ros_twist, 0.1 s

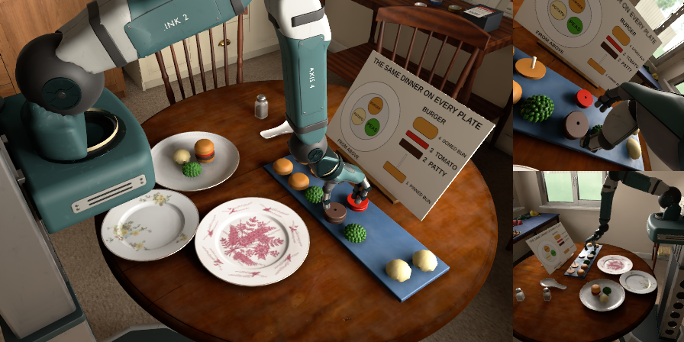R 558 -126 80, 0 0 -100, 96 -28 0, 62, tips 15 9 124, 24 85 125, 7 85 125. Base. Camera -37 -616 817, 44 62 -65, 82 -58 0

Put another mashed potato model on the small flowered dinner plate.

twist: {linear: {x: 0.078, y: -0.222, z: -0.001}, angular: {x: -0.03, y: -0.07, z: -0.35}}
gripper: {position: 0.062}
thumb: {thumb_x: 0.000, thumb_y: 0.000, thumb_z: 0.000}
index: {index_x: 0.000, index_y: 0.000, index_z: 0.000}
middle: {middle_x: 0.000, middle_y: 0.000, middle_z: 0.000}
cmd_vel: {linear: {x: 0.000, y: 0.000}, angular: {z: 0.00}}
